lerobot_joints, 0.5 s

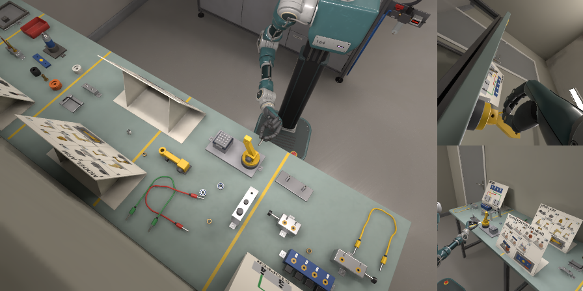R joints -26 13 -9 115 -22 14 -48, 460 -119 81, 96 -27 0, 26 93 27, 9, tips 15 31 124, 23 55 125, 7 56 126, -10 43 56, -22 42 51. Torso joints 761. Base. Camera 1037 -130 1076, -43 -14 -89, -33 94 0
{"j1.pos": -25.6, "j2.pos": 13.2, "j3.pos": -9.3, "j4.pos": 114.9, "j5.pos": -21.7, "j6.pos": 13.7, "j7.pos": -47.8, "grip.pos": 9, "thumb_x.pos": 15.5, "thumb_y.pos": 31.5, "thumb_z.pos": 123.7, "index_x.pos": 23.3, "index_y.pos": 54.6, "index_z.pos": 124.6, "middle_x.pos": 6.9, "middle_y.pos": 56.2, "middle_z.pos": 125.6, "ring_x.pos": -10.1, "ring_y.pos": 43.2, "ring_z.pos": 55.9, "little_x.pos": -22.0, "little_y.pos": 42.0, "little_z.pos": 51.1, "t1.pos": 760.6, "forward.pos": 0.0, "left.pos": 0.0, "turn_left.pos": 0.0}

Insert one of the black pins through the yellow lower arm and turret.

{"j1.pos": -23.0, "j2.pos": 13.4, "j3.pos": -9.1, "j4.pos": 111.5, "j5.pos": -21.5, "j6.pos": 14.9, "j7.pos": -47.6, "grip.pos": 0, "thumb_x.pos": 16.4, "thumb_y.pos": 46.4, "thumb_z.pos": 118.8, "index_x.pos": 22.2, "index_y.pos": 47.6, "index_z.pos": 122.7, "middle_x.pos": 5.2, "middle_y.pos": 47.2, "middle_z.pos": 121.6, "ring_x.pos": -10.2, "ring_y.pos": 43.4, "ring_z.pos": 55.7, "little_x.pos": -21.6, "little_y.pos": 42.0, "little_z.pos": 51.2, "t1.pos": 760.6, "forward.pos": -0.1, "left.pos": -0.2, "turn_left.pos": 0.0}
